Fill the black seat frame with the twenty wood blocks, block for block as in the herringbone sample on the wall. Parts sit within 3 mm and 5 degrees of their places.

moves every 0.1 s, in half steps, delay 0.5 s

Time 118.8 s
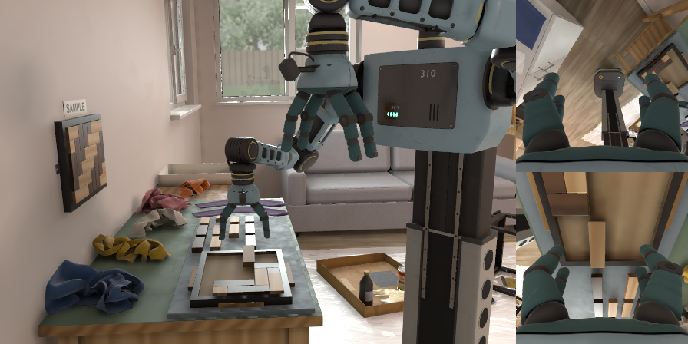C511 R489598531501600500400501497096t518444631i519556632m481557632r481443632e533556593 L525525414500600500434500575112t519566631i519434631m481434631r481566631e600487416

R507514502t500511488i500488487m500486485r500513486
R507514502t500508493i500491491m500489489r500509490
R507514502t500502497i500493495m500491493r500507494
R507514502t500503498i500498497m500498497r500502497
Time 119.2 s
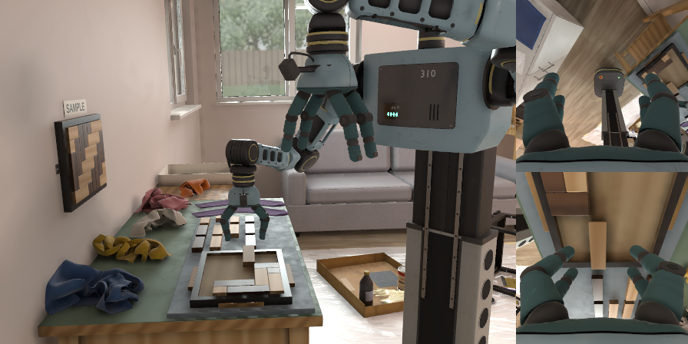C511 R490600532501600500400501497065t518460626i519541626m481544629r481458627e534556594 L525525414500600500434500575112t519566631i519434631m481434631r481566631e600487416

R507514502i500497499m500498498r500503499
R507512502t500501500i500498499m500501500r500501500
R504512500t500502499i500494498m500496498r500505498
R504514500t500501500i500499500m500498499r500501500
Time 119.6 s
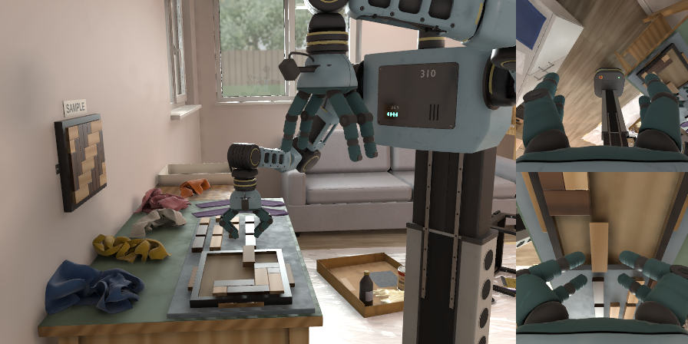C511 R491603532500600500400500497037t519474611i519527612m481528613r481473612e534557594 L525525414500600500434500575112t519566631i519434631m481434631r481566631e600487416

R504518500t500503499i500497499m500497499r500503499
R504520500t500500501i500502501m500499500r500499501
R503518501t500499500
R502512499
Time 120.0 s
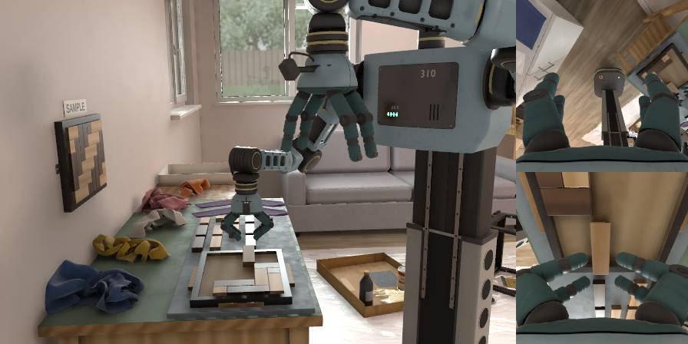C511 R491605532500600500400500497030t519477609i519523609m481525610r481476609e535557594 L525525414500600500434500575112t519566631i519434631m481434631r481566631e600487416

R502506499
hold
R503500501
hold
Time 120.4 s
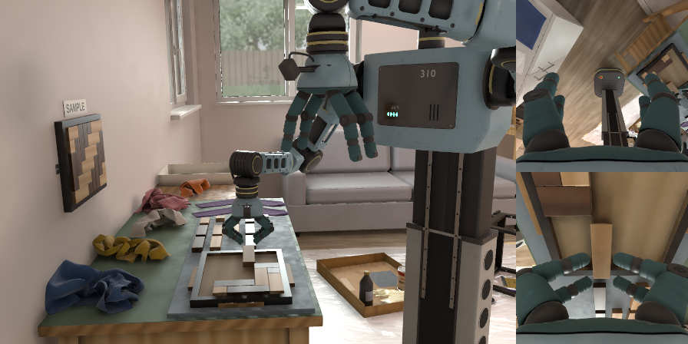C511 R492608532500600500400500497026t519479609i519520608m481522609r481479608e536557594 L525525414500600500434500575112t519566631i519434631m481434631r481566631e600487416

hold
hold
hold
hold
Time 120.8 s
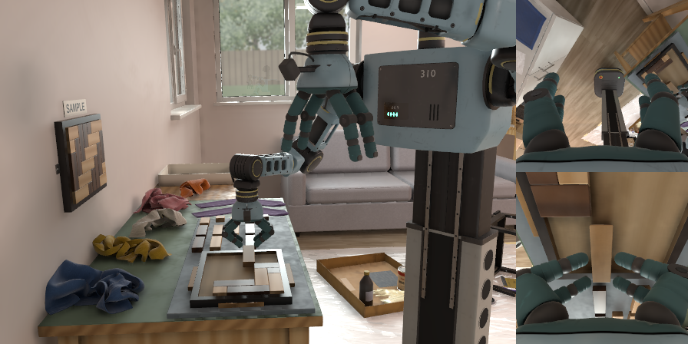C511 R492610532500600500400500497029t519477609i519522609m481522609r481478609e536558594 L525525414500600500434500575112t519566631i519434631m481434631r481566631e600487416

R502500499504500494500
R504500499508500488500
R503502497515502482500
R502504495516502479500
R501510497515502482500
R504518499512502485500
R504526500
R504528499
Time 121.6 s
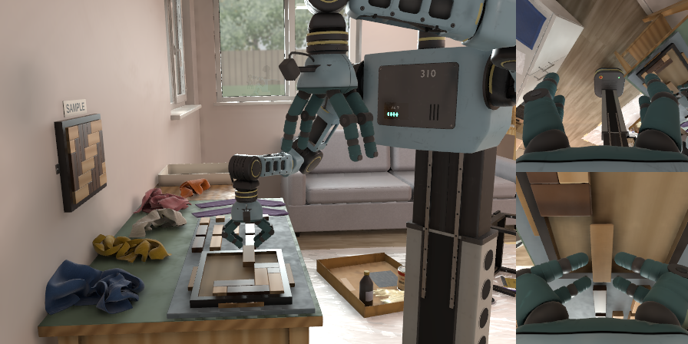C511 R492610532504600503400504497029t519477609i519522609m481522609r481478609e534558592 L526525414500600500434500575112t519566631i519434631m481434631r481566631e600487416

R502524499
R502516499500500500500
hold
R503504501
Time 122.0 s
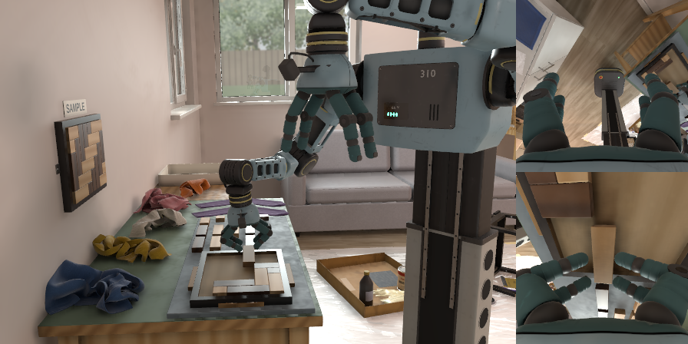C511 R492612532514598510401514499029t519477609i519522609m481522609r481478609e531559587 L525525414500600500434500575112t519566631i519434631m481434631r481566631e600487416

hold
R503500501
hold
hold
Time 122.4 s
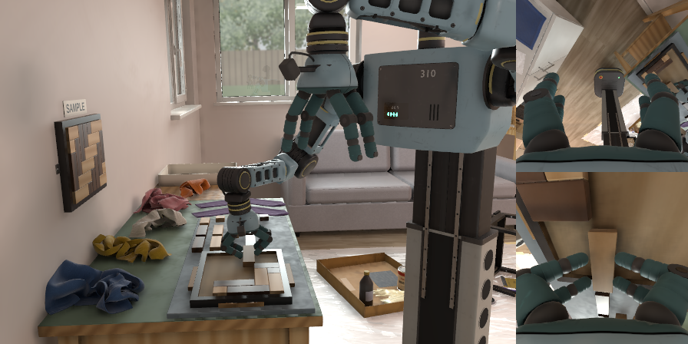C511 R492616531515598511401515499029t519477609i519522609m481522609r481478609e531560586 L526525414500600500434500575112t519566631i519434631m481434631r481566631e600487416

Rt500505500i500495500m500495500r500505500
hold
Rt500505500i500495500m500495500r500505500
Rt500500501i500499500m500499500r500501500
Rt500502498i500495497m500496497r500505497
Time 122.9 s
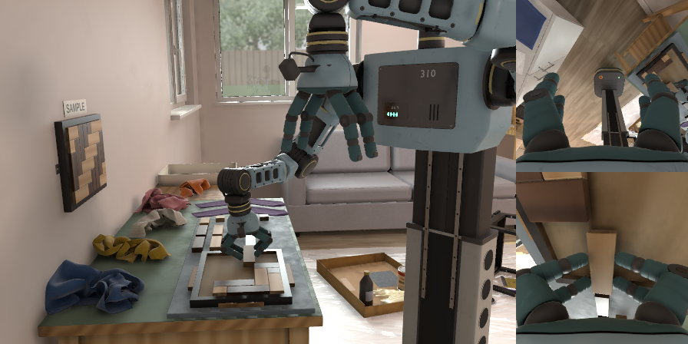C511 R492616531515598511401515499029t519477609i519522609m481522609r481478609e531560586 L525525414500600500434500575112t519566631i519434631m481434631r481566631e600487416

hold
Rt500503498i500496497
Rt500502499m500498499
R503498501m500498499
Rm500498500
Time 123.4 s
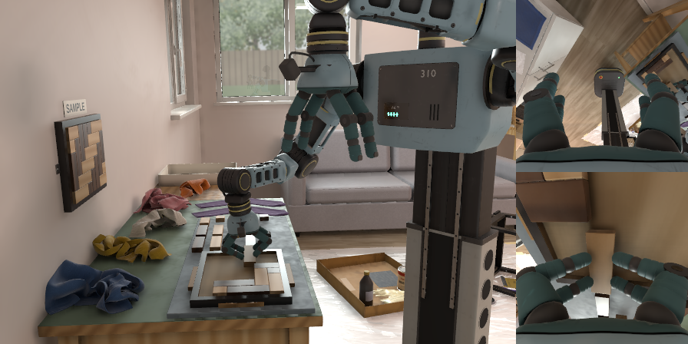C511 R492616531515598511401515499022t519481609i519518609m481518609r481481610e531560586 L526525414500600500434500575112t519566631i519434631m481434631r481566631e600487416

Rt500501500i500498500m500497500r500503499
R502496499t500502499i500497499r500503499
Rt500503499i500497499m500497499r500503499
Rt500503499i500496499m500496499r500504499
R503498501t500503500i500496499m500496499r500504499
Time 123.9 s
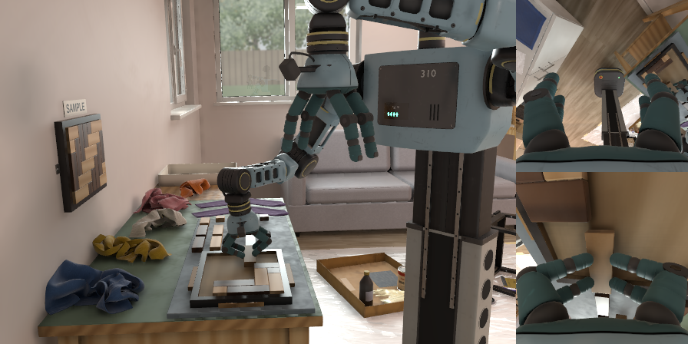C511 R492616531515598511401515500017t519483608i519516607m481516607r481484608e531560586 L526525414500600500434500575112t519566631i519434631m481434631r481566631e600487416

Rt500503503i500498503m500497503r500502503
Rt500503502i500498503m500498503r500502503
Rt500503502i500498503m500498503r500502503
Rt500505500i500497502m500497502r500504501
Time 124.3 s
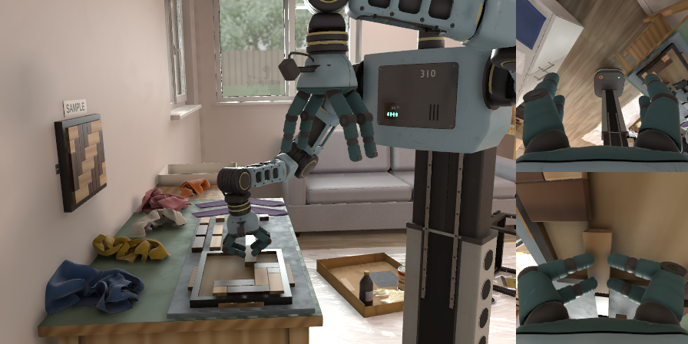C511 R492616531515598511401515499013t519485607i519513606m481514607r481487607e531560586 L525525414500600500434500575112t519566631i519434631m481434631r481566631e600487416

Rt500505500i500496501m500496501r500505500
R504494500499500503500t500491500i500511501m500511501r500490500
R504470500494500507500t500486500i500519501m500520501r500485500
R503442501490500514500t500487500i500520500m500518500
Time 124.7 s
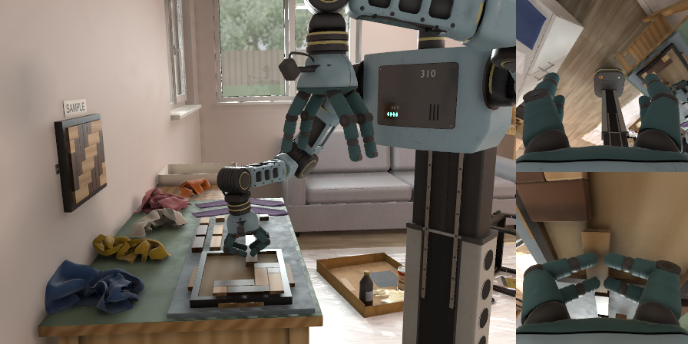C511 R492615531515598511401515499005t519489609i519510608m481509608r481490608e531559586 L526525414500600500434500575112t519566631i519434631m481434631r481566631e600487416

R503412503486500520500t500493500i500509500m500509500
R503400503485500523500i500501500m500501500e502474546
R505416502487500517500m500499500e494472543
R504444500492500512500e488474530
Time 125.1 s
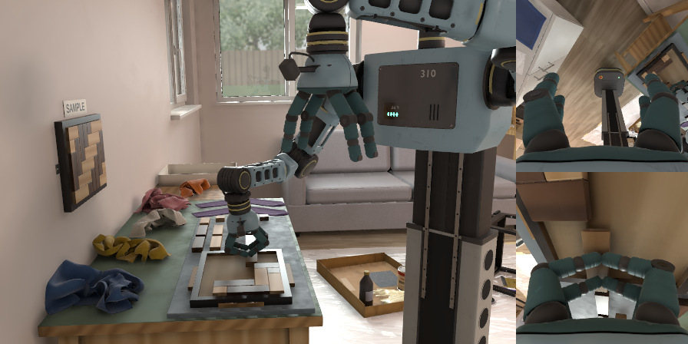C511 R492615531514598511401514499007t519488609i519511609m481511609r481489609e531559587 L525525414500600500434500575112t519566631i519434631m481434631r481566631e600487416

hold
hold
hold
hold
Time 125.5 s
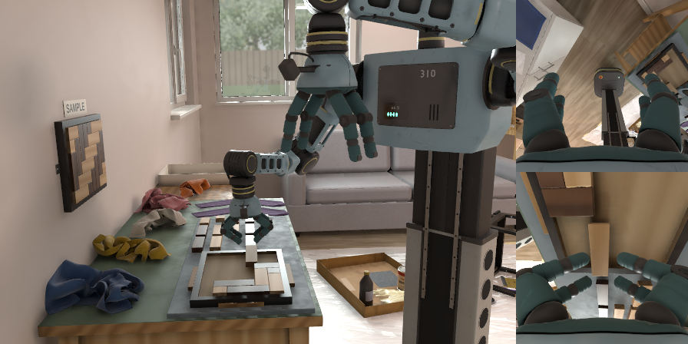C511 R492602532503600503400504499030t519478609i519524609m481523609r481478609e533556594 L526525414500600500434500575112t519566631i519434631m481434631r481566631e600487416

hold
R503498501
hold
hold
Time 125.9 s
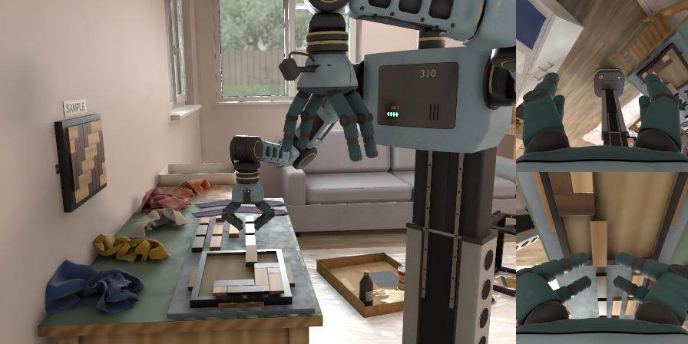C511 R492597531500600501400500499029t519477609i519523609m481523609r481478609e532554596 L525525414500600500434500575112t519566631i519434631m481434631r481566631e600487416

R507536502
R510570503498498501500
R512580504
R510562503
R509534501
R504514500
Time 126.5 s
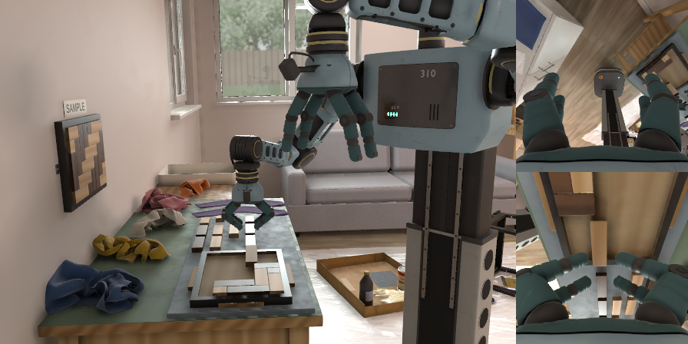C511 R492597531500600501400500499029t519477609i519523609m481523609r481478609e532554596 L525525414500600500434500575112t519566631i519434631m481434631r481566631e600487416

hold
hold
R503500501
hold
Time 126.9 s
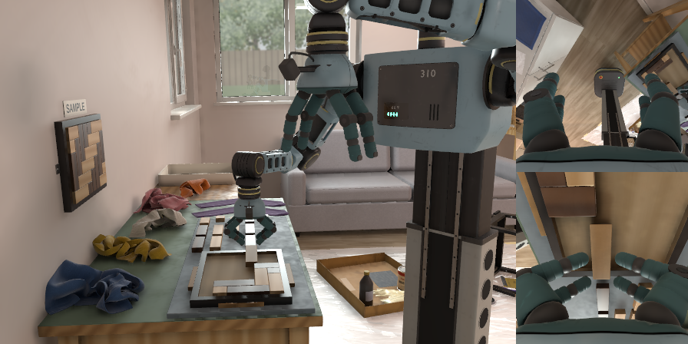C511 R493609532500600500400500498029t519477609i519523609m481523609r481478609e535555596 L525525414500600500434500575112t519566631i519434631m481434631r481566631e600487416

hold
R502508499511500500500
R502520499519500499500
R503530497520500501500
R503534497515500501500
R504528499
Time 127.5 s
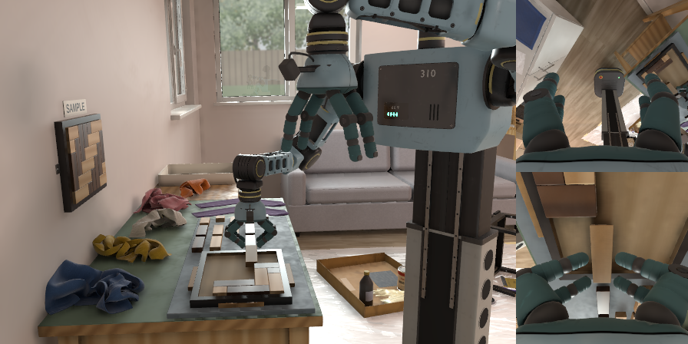C511 R493610532500600500400500498029t519477609i519523609m481523609r481478609e535555596 L525525414500600500434500575112t519566631i519434631m481434631r481566631e600487416

R503518501
hold
R503502501
hold
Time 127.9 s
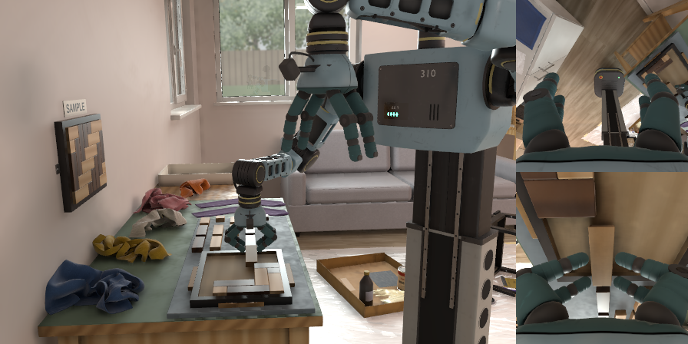C511 R493614532500600509400500498029t519477609i519523609m481523609r481478609e533557593 L525525414500600500434500575112t519566631i519434631m481434631r481566631e600487416

hold
Rt500505500i500495500m500495500r500505500
hold
Rt500505500i500495500m500495500r500505500
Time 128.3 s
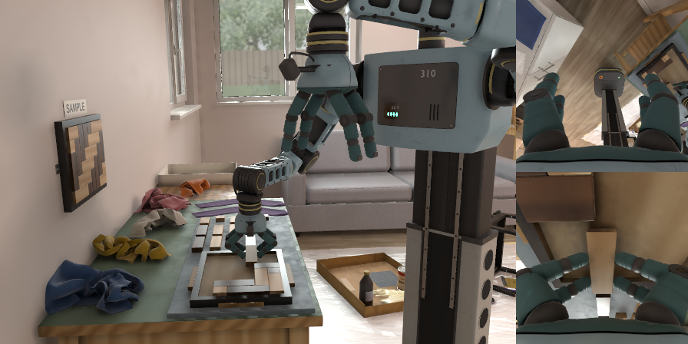C511 R493617532500599511400500498029t519477609i519523609m481523609r481478609e533557592 L525525414500600500434500575112t519566631i519434631m481434631r481566631e600487416

Rt500501498i500498498m500498498r500502498
Rt500502498i500496497m500496497r500504497
hold
Rt500501499r500502498
Ri500498499m500498499r500502499
R503500501
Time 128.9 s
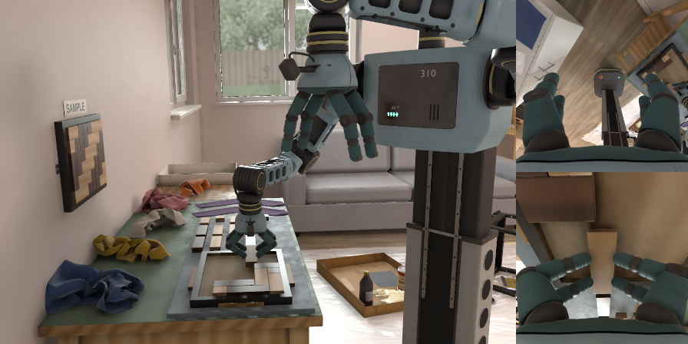C511 R494616532500599511400500498023t519481610i519520610m481520610r481481610e533557592 L526525414500600500434500575112t519566631i519434631m481434631r481566631e600487416

R503498501
Rt500501500i500497499m500497499r500503499
R503496501t500502499i500496498r500504498
Rt500503499i500495498m500495498r500506498
R503494501t500504498i500494497m500494497r500506497
R502492499i500493497m500493497r500507497
R502490499t500505498i500492496m500493496r500508496
R500486500m500492495r500508495
R501482502t500506497i500491495m500491495r500509495
R502476499i500490494m500491494r500510494
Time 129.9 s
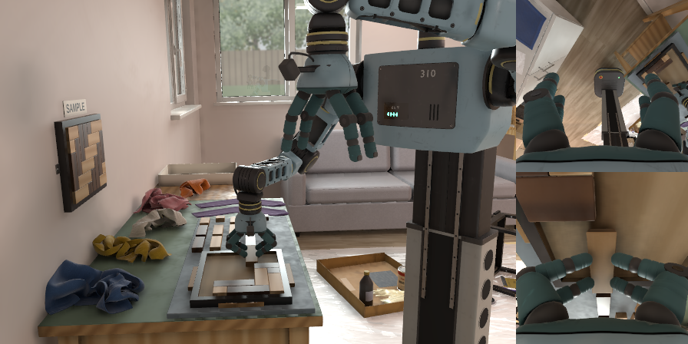C511 R494616532500599511400500498020t519482608i519518608m481518608r481482608e533557592 L525525414500600500434500575112t519566631i519434631m481434631r481566631e600487416

R503466497
R501466487498500501500t500507496m500490493r500510493
R500476470496500500500
R498488448494500500500
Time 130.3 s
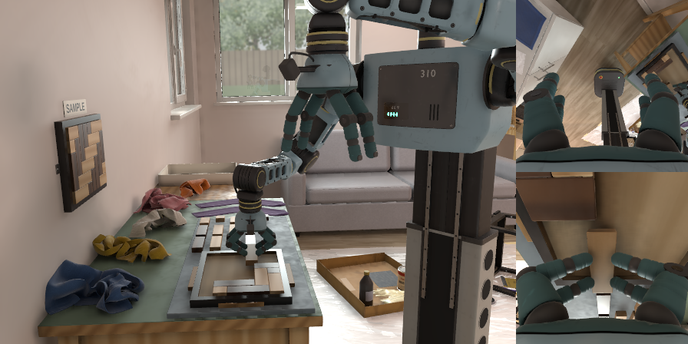C511 R494615532500599511400500498020t519482608i519518608m481518608r481482609e533557592 L525525414500600500434500575112t519566631i519434631m481434631r481566631e600487416

R497496429491498499500
R494496415491498499500
R494498408489498500500
R495502412489500500500
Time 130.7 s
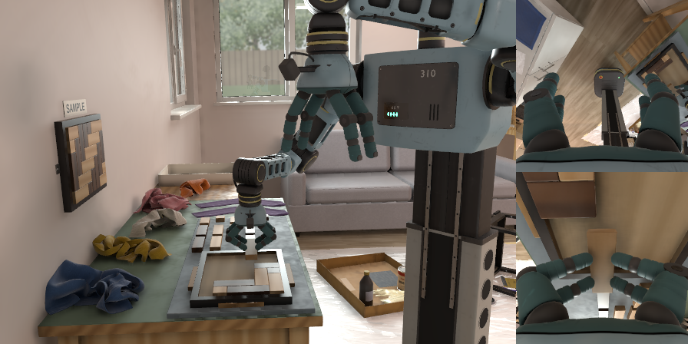C511 R493610531500599510400500498020t519482608i519518608m481518608r481482609e532557592 L525525414500600500434500575112t519566631i519434631m481434631r481566631e600487416

R495510423490500502500
R498512441492500501500
R499512462
hold
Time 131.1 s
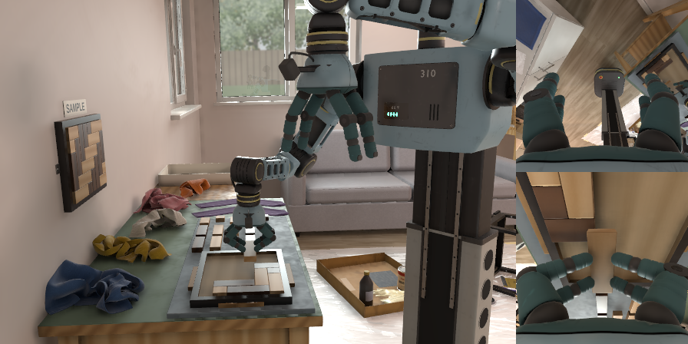C511 R492609520501600506400501497020t519482608i519518608m481518608r481482608e529560582 L525525414500600500434500575112t519566631i519434631m481434631r481566631e600487416

R502502493
R501500497
R502500499498500501500
hold
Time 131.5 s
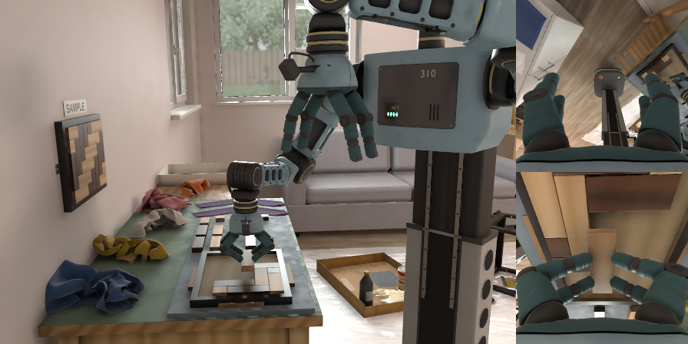C511 R491611508500600502400501497020t519482608i519518609m481518608r481482608e528562575 L525525414500600500434500575112t519566631i519434631m481434631r481566631e600487416

hold
hold
hold
hold
R503502501
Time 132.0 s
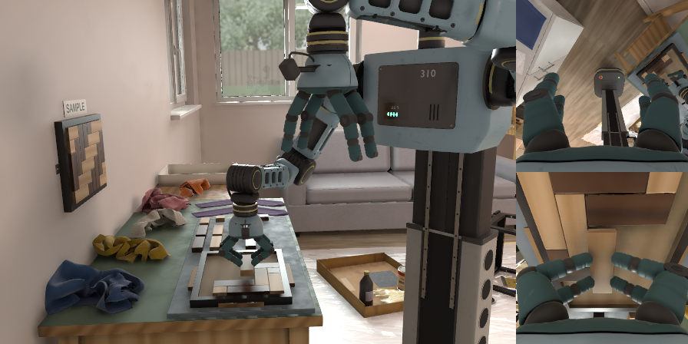C511 R491612506500600500400500497020t519482608i519518609m481518608r481482608e528562573 L526525414500600500434500575112t519566631i519434631m481434631r481566631e600487416

R503506501501502502500
R503510501
R503512501
R503514501
R503514501
R504514499
R506512498
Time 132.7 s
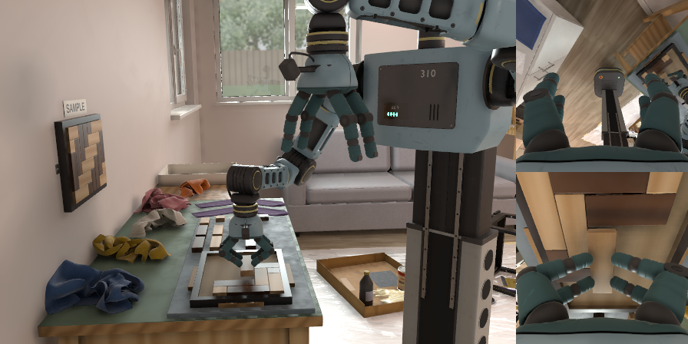C511 R491612506500600500400500497020t519482608i519518609m481518608r481482608e528562573 L526525414500600500434500575112t519566631i519434631m481434631r481566631e600487416

R506508498
R504504499
hold
R503500501
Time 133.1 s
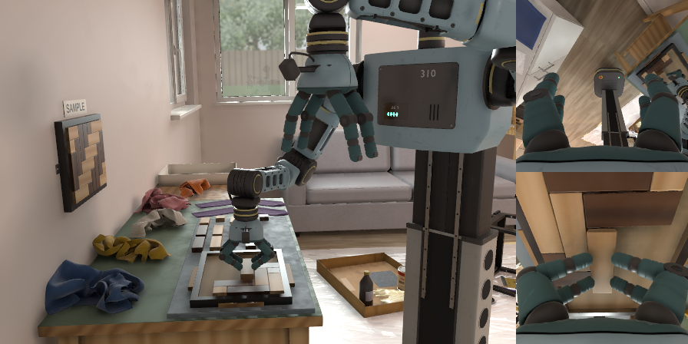C511 R491615506500600500400500498020t519482608i519518609m481518608r481482608e529563573 L526525414500600500434500575112t519566631i519434631m481434631r481566631e600487416

hold
hold
Rt500506497r500510494
Rt500503498i500495497m500495497r500505497
